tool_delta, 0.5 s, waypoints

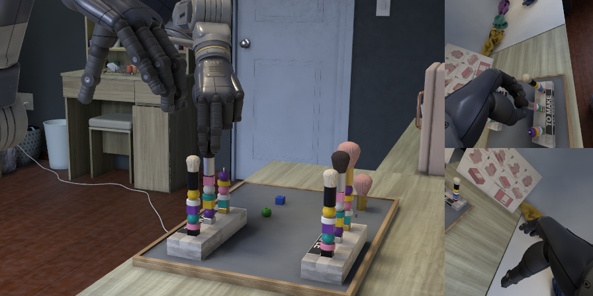R -102 100 704, 0 100 0, 92 0 -38, 96, tips 15 -12 123, 21 106 124, 4 106 125, -13 107 122, -28 104 102. L -22 221 1018, 1 100 1, -12 -1 99, 18, tips 15 -28 124, 24 -61 125, 6 -62 125, -10 -41 57, -21 -40 52. Base. Camera 1198, 0 22 98, 100 -1 0

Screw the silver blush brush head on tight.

R500500500 L498498499501500614486t500486496i499506498m500507498r500499499l500500500 B500500500
